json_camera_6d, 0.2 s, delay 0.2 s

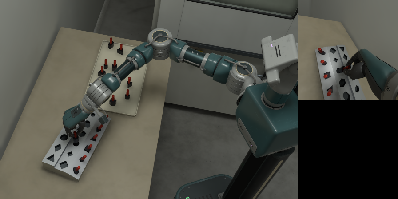R -287 132 1511, -9 61 79, -92 26 -31, 0, tips 15 36 125, 16 59 126, 7 44 67, -10 41 59, -21 41 54. Base. Camera 2213, 10 -61 -79
{"arm": {"position": [-0.287, 0.132, 1.511], "rotation": [0.391, 0.749, -0.534, -0.915, 0.258, -0.309], "gripper": 0.000, "thumb": [0.015, 0.036, 0.125], "index": [0.016, 0.059, 0.126], "middle": [0.007, 0.044, 0.067], "ring": [-0.010, 0.041, 0.059], "little": [-0.021, 0.041, 0.054]}, "base": [0.000, 0.000, 0.000]}

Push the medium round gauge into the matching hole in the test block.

{"arm": {"position": [-0.290, 0.140, 1.516], "rotation": [0.391, 0.749, -0.534, -0.915, 0.257, -0.310], "gripper": 0.000, "thumb": [0.017, 0.043, 0.123], "index": [0.017, 0.051, 0.124], "middle": [0.007, 0.044, 0.067], "ring": [-0.010, 0.042, 0.059], "little": [-0.020, 0.040, 0.054]}, "base": [0.000, 0.000, 0.000]}
